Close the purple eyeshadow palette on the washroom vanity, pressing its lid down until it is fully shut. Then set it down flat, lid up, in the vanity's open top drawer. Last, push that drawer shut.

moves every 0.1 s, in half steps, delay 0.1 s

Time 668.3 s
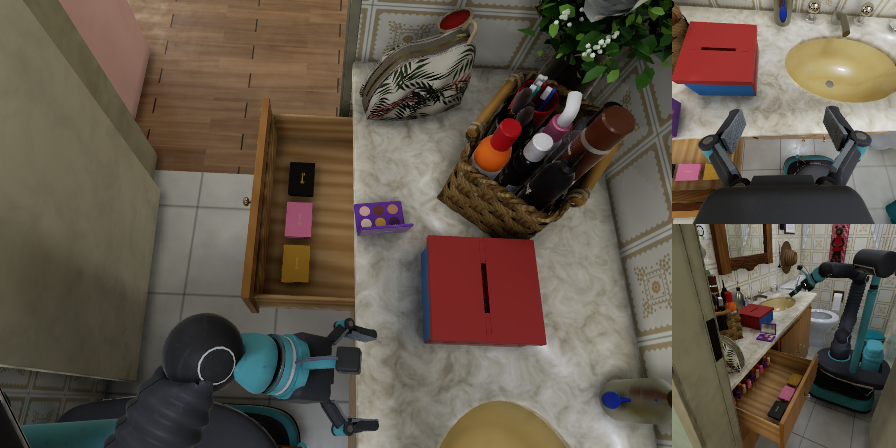C568 R520657259579561492497491400096e429643181

hold
R502502510
R505506524502498501460
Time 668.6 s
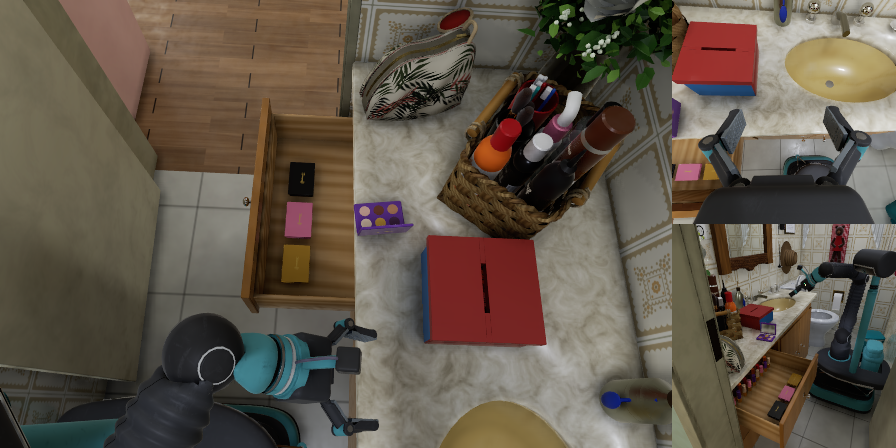C568 R520657259579561492497491400096e429643181

R510514545502496501460
R515520564504496502460
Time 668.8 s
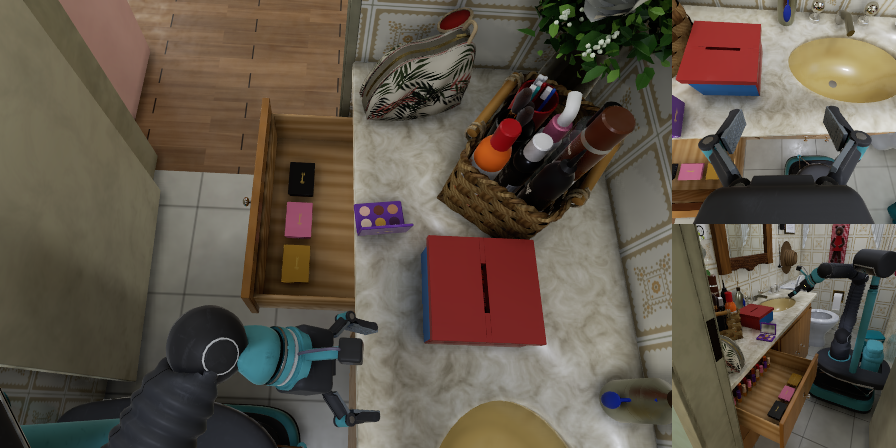C568 R520658262579561493497492400096e430643182

R520526584504494502460
R522526589506494502460
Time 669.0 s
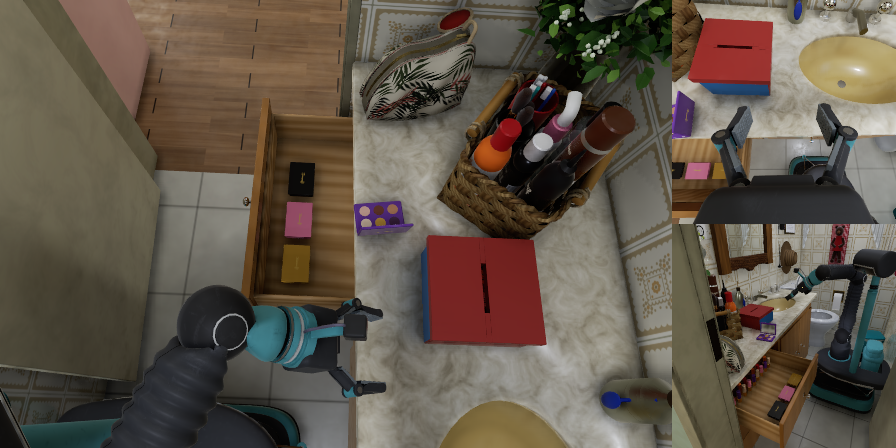C568 R522660270579562495499493400073e433642187

R521528591506494502460
R520528593506494502460
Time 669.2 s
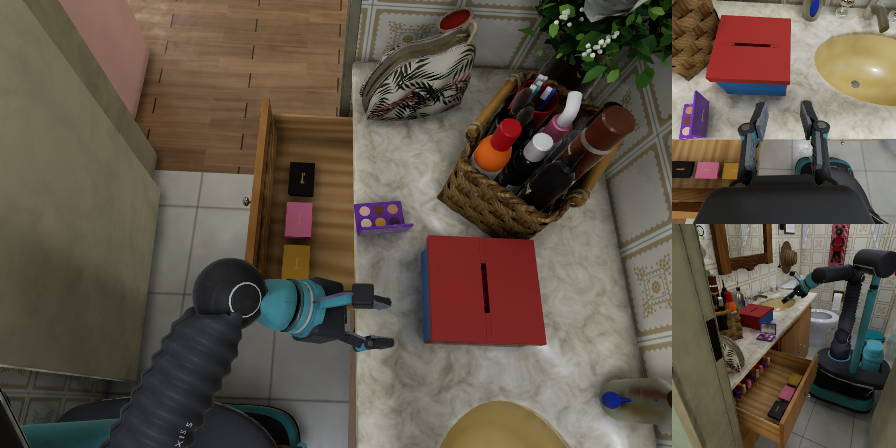C568 R524663280578563497501494400037e437641194

R520528593504492502471
R520526593506492502500
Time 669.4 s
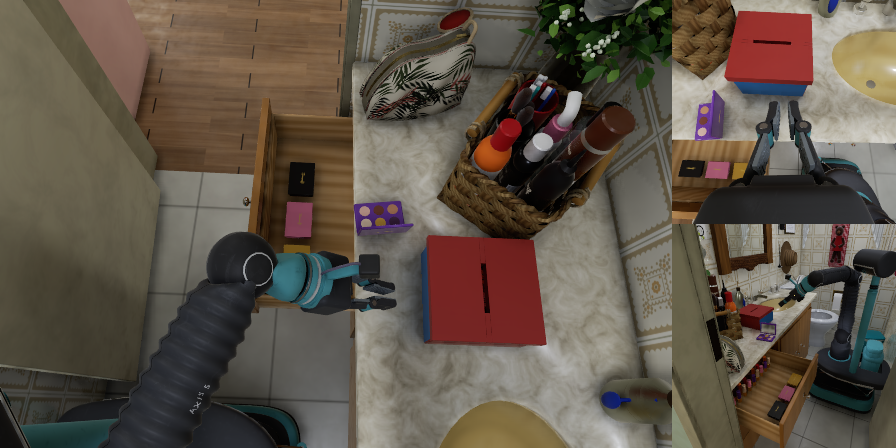C568 R526666290577563500503496400000e440641201

R520526588506494502500
R518524581504494500500
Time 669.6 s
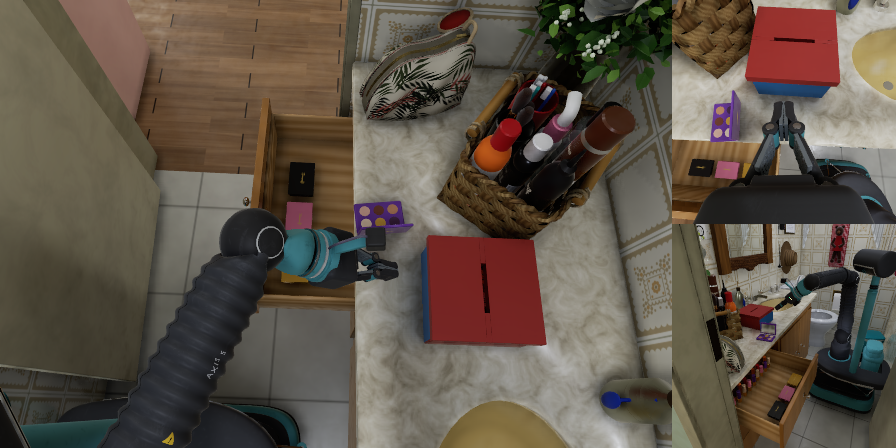C568 R528669300577564503506498400000e444642209

R514520566504496500500
R510514545
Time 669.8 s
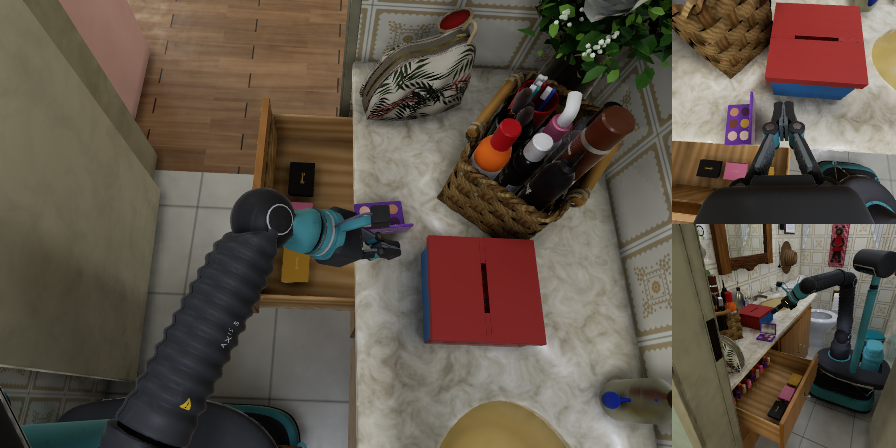C568 R530672309577564505507499400000e447643216

R507508525502498501500
R502502510
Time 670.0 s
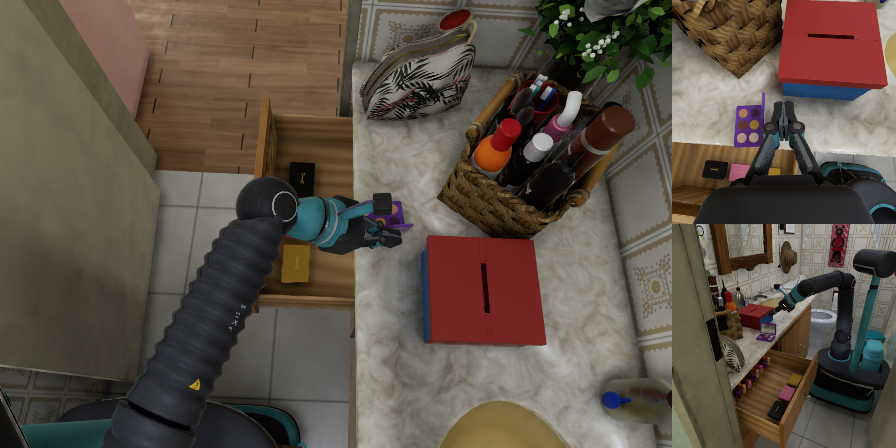C568 R531673313576564506508500400000e449644221

hold
hold
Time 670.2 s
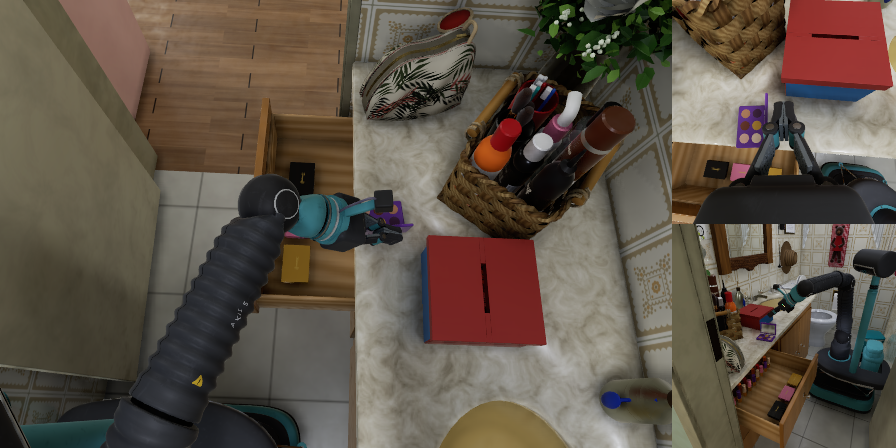C568 R531673314576564506508500400000e449644222

R501502498
R499516502
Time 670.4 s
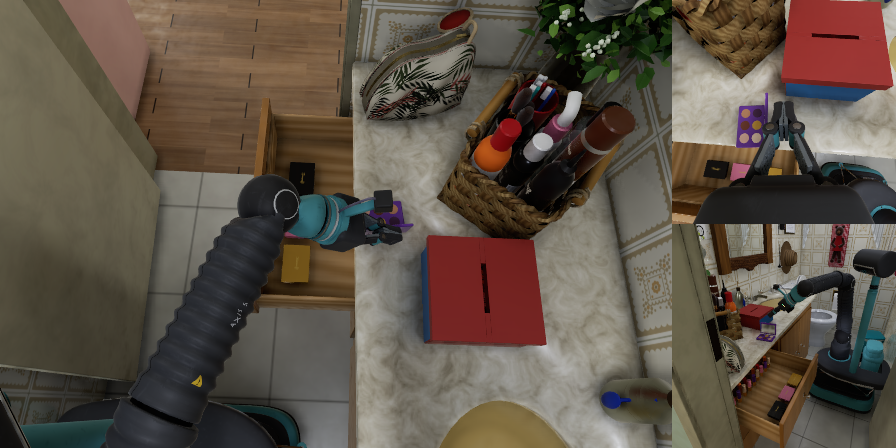C568 R531673314576564506508500400000e449644222

R500532506
R499538517
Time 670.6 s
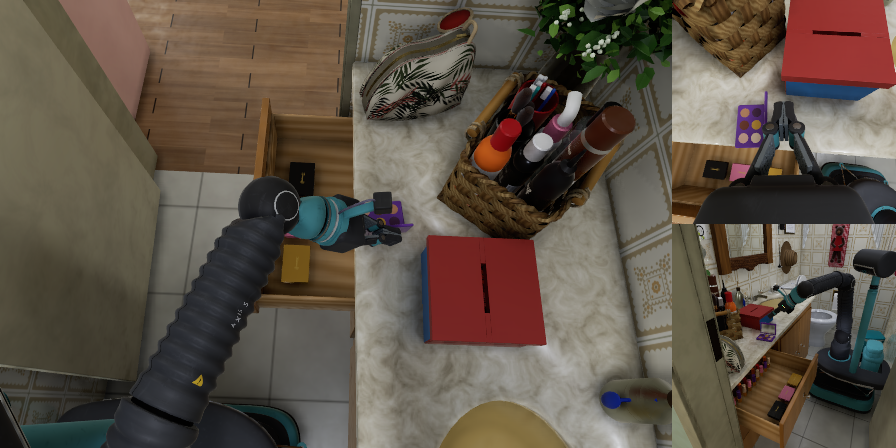C568 R531676314576564506508500400000e449644222

R498534525
R497520533
